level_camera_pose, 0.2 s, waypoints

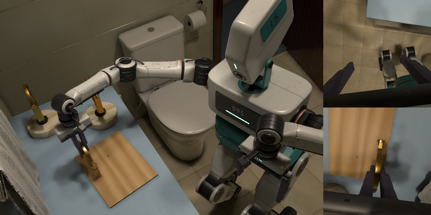R -421 1040 809, 0 100 0, -80 0 -60, 13. L 200 924 544, 0 100 0, -70 0 71, 128. Base. Camera 1928, -8 72 69, 99 11 0
R395760452500600500420500440013 L550731386500600500430500571128 B500500500

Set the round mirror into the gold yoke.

R394748455500600500419500441000
